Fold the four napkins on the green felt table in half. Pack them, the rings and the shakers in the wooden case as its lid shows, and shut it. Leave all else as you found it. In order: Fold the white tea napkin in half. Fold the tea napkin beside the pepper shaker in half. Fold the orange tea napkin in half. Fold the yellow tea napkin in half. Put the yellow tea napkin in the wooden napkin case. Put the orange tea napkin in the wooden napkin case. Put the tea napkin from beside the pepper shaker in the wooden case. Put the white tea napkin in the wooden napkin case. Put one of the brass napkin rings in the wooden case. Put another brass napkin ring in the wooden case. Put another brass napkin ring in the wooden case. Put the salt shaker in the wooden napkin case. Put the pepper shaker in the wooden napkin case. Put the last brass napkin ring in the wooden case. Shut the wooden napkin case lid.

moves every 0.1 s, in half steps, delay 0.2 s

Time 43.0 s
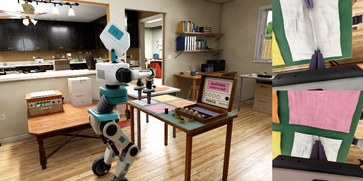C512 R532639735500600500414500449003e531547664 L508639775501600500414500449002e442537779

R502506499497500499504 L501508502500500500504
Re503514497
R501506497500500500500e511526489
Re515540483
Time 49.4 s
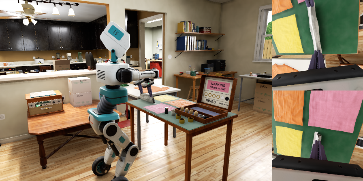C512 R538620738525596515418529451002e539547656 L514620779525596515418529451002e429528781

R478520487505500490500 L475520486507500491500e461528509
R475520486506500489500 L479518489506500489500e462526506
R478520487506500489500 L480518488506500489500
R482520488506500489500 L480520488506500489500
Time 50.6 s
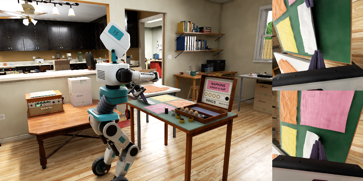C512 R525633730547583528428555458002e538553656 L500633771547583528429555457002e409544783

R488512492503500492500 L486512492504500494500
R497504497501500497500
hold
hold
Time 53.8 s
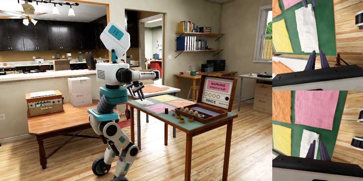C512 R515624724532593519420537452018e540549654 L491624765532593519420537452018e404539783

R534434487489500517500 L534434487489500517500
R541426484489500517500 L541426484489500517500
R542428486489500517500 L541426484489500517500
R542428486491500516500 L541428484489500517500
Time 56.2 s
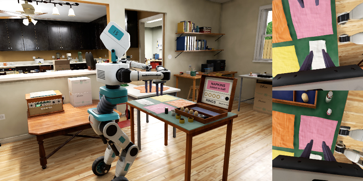C512 R558609690500600500414500449040e558546615 L534609731499600500414499449040e467529762

R528558457 L529558459
R523560461 L522560463
R522558462 L522560462
R523560461e498516467 L523558461
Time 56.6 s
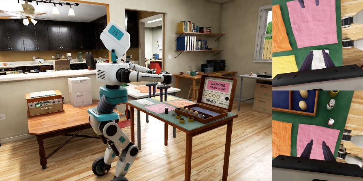C512 R565620681500600500414500449040e558551608 L540620723500600500414500449040e474535756

R520556464 L522556463
R513532478 L513534478
R504510494 L504510494
hold
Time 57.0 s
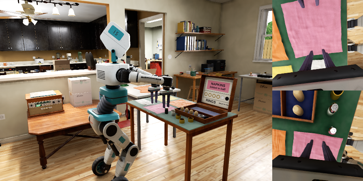C512 R570632674500600500414499449040e557555601 L545632714499600500414499449040e481543748

hold
R500522500 L500522500
R500540500 L500540500
R500532500 L500534500
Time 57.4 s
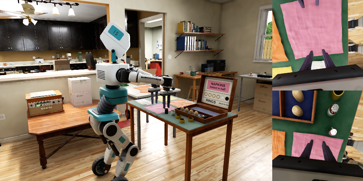C512 R570633673500600500414500449040e557556600 L545633714500600500414500449040e481544747

R499514498 L500514500
R500508500 L499506498
R500508500 L500508500
R500508500 L500508500
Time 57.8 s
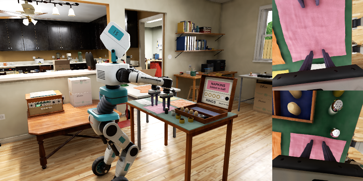C512 R570639673500600500414500449040e557558601 L545639714500600500414500449040e482547746

R500506500 L498508501
R500508500
hold
hold
R498508501500500500497 L499508503501500502497
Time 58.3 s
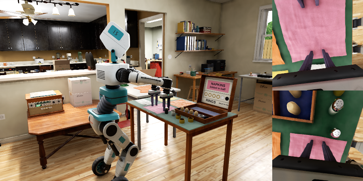C512 R570639673500600500414500449040e557559601 L545639714500600500414500449040e482548746

R498508501500500500496
R500508500500500500508
L498508501500500500508
R500508500500500500497 L498508501500500500497
hold
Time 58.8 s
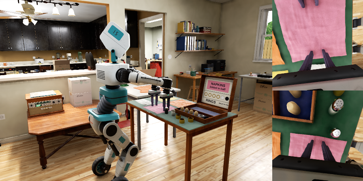C512 R570639673500600500414500449037e557559601 L545639714500600500414500449037e482548746

L500508500
R499508498500500500497 L500508500500500500508
L500508500500500500497
R500508500500500500497
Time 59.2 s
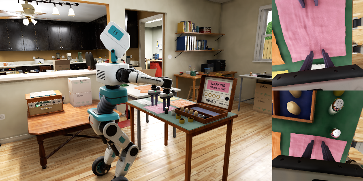C512 R570639673500600500414500449034e557559601 L545639714500600500414500449035e482548746

hold
R502508499500500500497 L500508500500500500508
L501508502500500500497
R502508499500500500497
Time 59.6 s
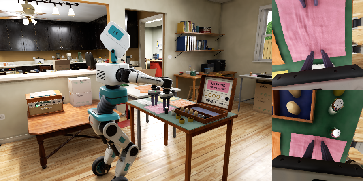C512 R570639673500600500414500449030e557559601 L545639714500600500414500449033e482548746

hold
R502508499500500500497 L501508502500500500508
L501508502500500500508
R501508497500502500497 L501508502500500500508
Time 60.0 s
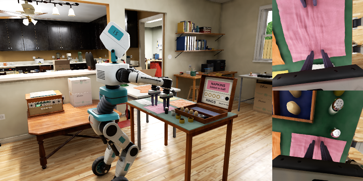C512 R570639673500600500414500449022e557559601 L545639714500600500414500449030e482548746

L500508500500500500508
R502508499500500500497
hold
R502508499498500501497 L501508502500500500497
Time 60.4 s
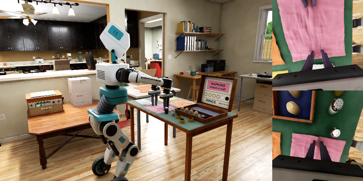C512 R570639673500600500414500449020e557559600 L545639714500600500414500449031e482548746

hold
R499508498500500500497
L501508502500500500497
R499508498500500500497
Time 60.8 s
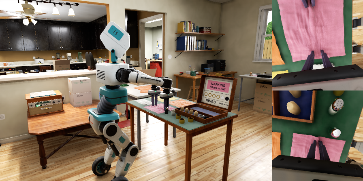C512 R570639674500600500414500449015e557559601 L545639714500600500414500449027e482548746

L501508502500500500497
R499508498498500501497
L499508503500500500497
hold
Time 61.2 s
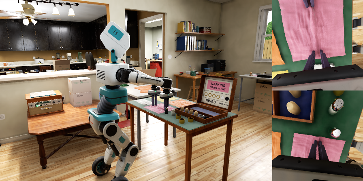C512 R570639674500600500414500449009e557559601 L545639714500600500414500449022e482548746

L498508501501500502497
hold
L499508503500500500497
hold
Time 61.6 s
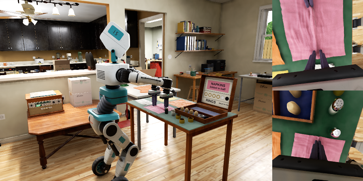C512 R570639674500600500414500449003e557559601 L545639714500600500414500449017e482548746

L500508500500500500497
hold
L501508502500500500497
hold
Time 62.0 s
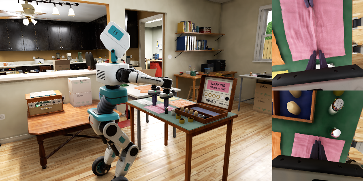C512 R570639674500600500414500449003e557559601 L545639714500600500414500449012e482548746

L501508502500500500497
hold
L499508503501500502497
hold
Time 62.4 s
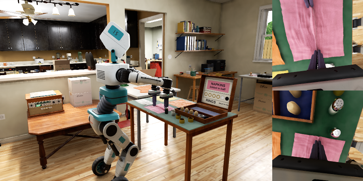C512 R570639674500600500414500449003e557559601 L545639714500600500414500449003e482548746

L498508501500500500500
L499508503
hold
L499508503501500502508
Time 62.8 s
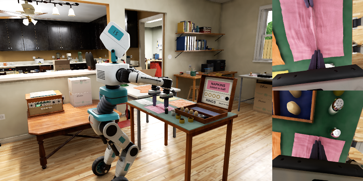C512 R570639674500600500414500449003e557559601 L545639714500600500414500449002e482548746

hold
hold
hold
hold
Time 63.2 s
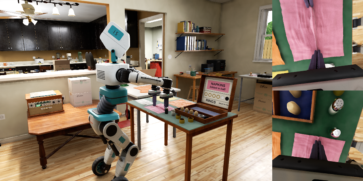C512 R570639674500600500414500449003e557559601 L545639714500600500414500449002e482548746

hold
hold
R502488499500500500497 L501488504500500500504
R504468500 L504468505
R508452503 L506454504
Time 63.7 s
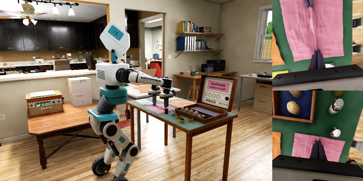C512 R570639674500600500414500449002e557559601 L545639714500600500414500449002e482548746

R508450503500500500504 L506452504
R508454503 L508452503
R508454503 L507454506e503472497
R513456506 L512456508e502474495
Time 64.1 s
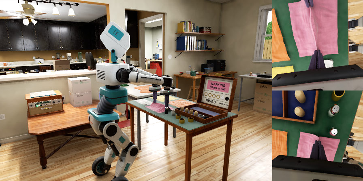C512 R571629674500600500414500449002e557556600 L547630715500600500414500449002e481543747

R517458511 L517458511e503482492
R520460512498500501500 L519460510e505484490
R520458514 L520460512
R520460512 L520460512
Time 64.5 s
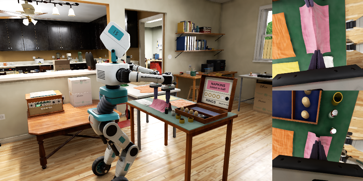C512 R574620676500600500414500449002e558551602 L550620717500600500414500449002e482538746

R521462511e501476513 L520462512
R525470514502500495500 L525468516504500494500
R531478518506500489500 L531478520507500491500
R536484520508500488500 L534484521506500489500
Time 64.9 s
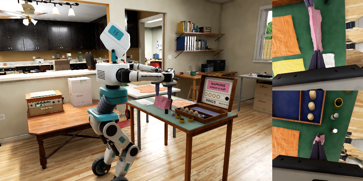C512 R579611679500600500414500449002e558547606 L554611720500600500414500449002e483535743

R535484519506500489500 L533486519506500489500
R520490512 L520492512
R506498504
hold
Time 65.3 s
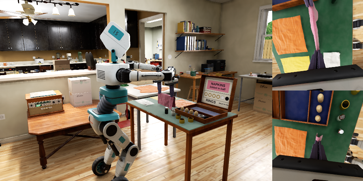C512 R586607683508600505414509449002e558545608 L561608724508600505414509449002e484533741

L500500500
hold
hold
hold
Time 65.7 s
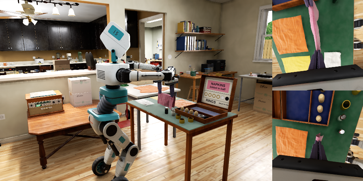C512 R586607683508600505414510449002e558545608 L561607724508600505414510449002e484533741

hold
hold
hold
R500502500 L500502500
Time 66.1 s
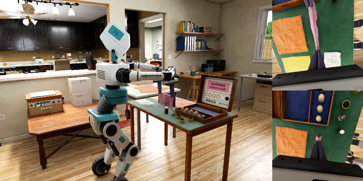C512 R586607683508600505414509449002e558545608 L561607724508600505414510449002e484533741

R497514499503500497500 L497514499503500497500
R494526496504500494500 L495526498504500494500
R492530495504500494500 L492532497504500494500
R492530495504500494500 L492532495503500492500
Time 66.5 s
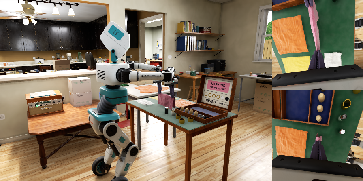C512 R585610683510599506415511449002e558545607 L561610724510599506414512450002e484533742

R484528491503500492500 L483528489503500492500
R476522483505500490500 L475520486505500490500
R469518482506500489500 L470518484506500489500
R469518482506500489500 L469518482506500489500
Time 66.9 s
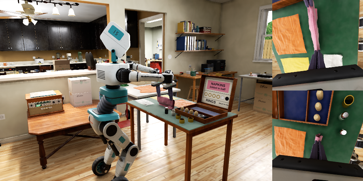C512 R582616681516598509415518450002e558549602 L558616722516598509415518450002e481534746

R473520485506500489500 L472518483505500490500
R475520486507500491500e495506470 L473520485505500492500
R475518486507500491500e495502470 L475520486507500491500
R477518485506500489500 L478518487506500489500
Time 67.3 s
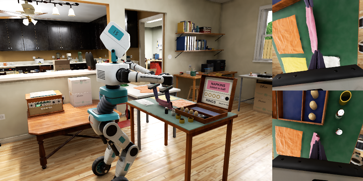C512 R576620677524596514417528451002e557551594 L552620718524596514417528451002e478532751

R477520485506500489500 L478518487506500489500
R477520485505500490500 L478518487506500489500e502492495
R478520487505500490500 L478520487506500489500
R480520488506500489500 L478520487506500489500
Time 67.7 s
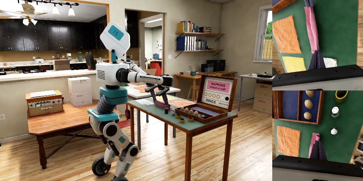C512 R571624674532593519420537453002e556553587 L547624715532593519420537453002e477531751

R480522488506500489500 L480522488506500489500
R480522488506500489500 L480522488507500491500
R480522488506500489500 L480522488507500491500
R479520489506500489500 L479522489506500489500
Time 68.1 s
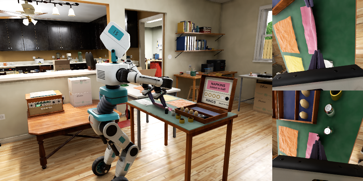C512 R566629671540589523424546455002e554556583 L542629712540589523424546455002e478531750

R478522487506500489500 L479520489506500489500
R480522486506500489500 L479522489506498489500
R480522486506500489500 L478524487508498488500
R480520488506500489500 L480522488506500489500
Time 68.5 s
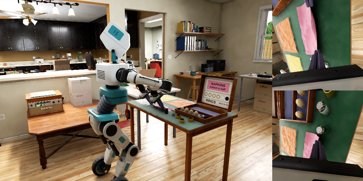C512 R562633669547584528428555457002e553560580 L537633710547584528428554457002e480534748

R486514492 L488512492504500494500
hold
hold
hold
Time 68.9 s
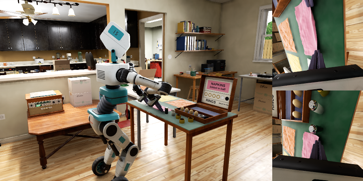C512 R558637667552580531432561459002e551565578 L534637708552580531432561459002e482539745

R500498500500500500516 L500500500500500500516
L498498501
R500498500
R500498500 L500498500
R500496500 L500498500
R497496499 L497496499
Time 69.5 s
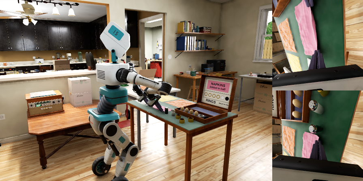C512 R558637667552580530431560459002e551564578 L534637708552580531432560459002e482538745

R492494495499500503500 L492494495497500503500
R486492491496500506500 L486492491496500506500
R483490489497500508500 L483490489496502506500
R483490489497500508500 L483490489497500508500
